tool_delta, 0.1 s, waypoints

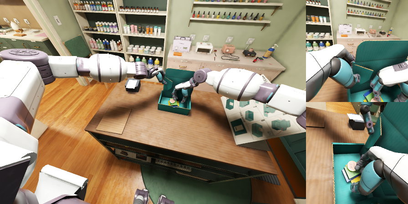R 202 582 538, -2 97 -24, -66 17 73, 45, tips 21 26 154, 30 92 154, 6 91 155. L 98 485 631, 61 78 -8, -22 7 -97, 4, tips 20 -49 150, 31 -73 154, 6 -73 153. Base. Head 14 49. Camera 661, 0 75 66, 100 0 0

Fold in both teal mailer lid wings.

R499500511503500500506t500500500i501513502 L498501501498500502496t502498500i500502499m500501499 B500500500 E499499
